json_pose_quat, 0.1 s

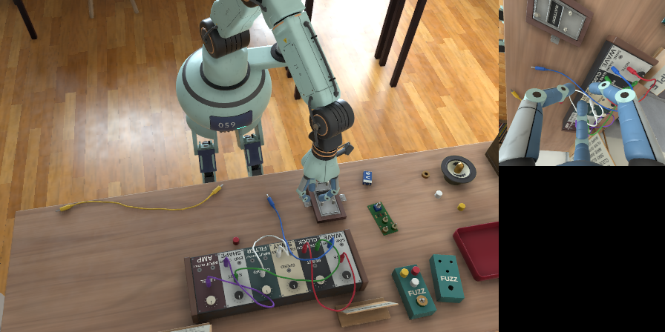R 497 142 186, 12 -7 -99, 99 -10 12, 26, tips 0 -21 146, 19 11 147, -18 11 146. Base. Camera 1114 -157 1199, -58 12 -80, 19 98 1
{"arm": {"position": [0.497, 0.142, 0.186], "rotation": [0.066, 0.740, 0.669, 0.019], "gripper": 0.026, "thumb": [0.000, -0.021, 0.146], "index": [0.019, 0.011, 0.147], "middle": [-0.018, 0.011, 0.146]}, "base": [0.000, 0.000, 0.000]}

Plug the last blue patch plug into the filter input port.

{"arm": {"position": [0.477, 0.110, 0.179], "rotation": [-0.024, 0.707, 0.704, -0.058]}}
